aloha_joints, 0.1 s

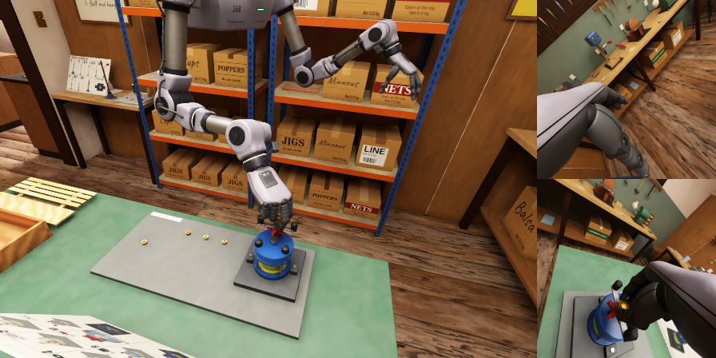R joints -11 9 103 -8 -54 27, 435 -356 167, 7 -2 -100, 94 -33 8, 12, tips 15 33 124, 22 61 125, 5 59 125, -11 40 61, -27 37 55. L joints 16 13 113 12 -92 5, 530 326 354, 0 0 -100, -100 0 0, 96, tips 15 12 123, 26 -105 124, 5 -106 125, -16 -106 122, -40 -102 103. Torso joints 668. Base. Camera 679 -793 612, -45 71 -55, 83 55 4
[0.282, 0.222, 1.973, 0.208, -1.600, 0.087, 1.00, 0.015, 0.012, 0.123, 0.026, -0.105, 0.124, 0.005, -0.106, 0.125, -0.016, -0.106, 0.122, -0.040, -0.102, 0.103, -0.185, 0.162, 1.804, -0.142, -0.951, 0.471, 0.12, 0.015, 0.033, 0.124, 0.022, 0.061, 0.125, 0.005, 0.059, 0.125, -0.011, 0.040, 0.061, -0.027, 0.037, 0.055, 0.668, 0.000, 0.000, 0.000]

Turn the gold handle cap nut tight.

[0.284, 0.220, 1.972, 0.206, -1.600, 0.087, 1.00, 0.015, 0.012, 0.123, 0.026, -0.105, 0.124, 0.005, -0.106, 0.125, -0.016, -0.106, 0.122, -0.040, -0.102, 0.103, -0.108, 0.019, 1.694, -0.543, -1.093, 0.925, 0.00, 0.017, 0.050, 0.119, 0.021, 0.053, 0.123, 0.005, 0.053, 0.122, -0.011, 0.040, 0.058, -0.027, 0.037, 0.054, 0.668, 0.000, 0.000, 0.000]
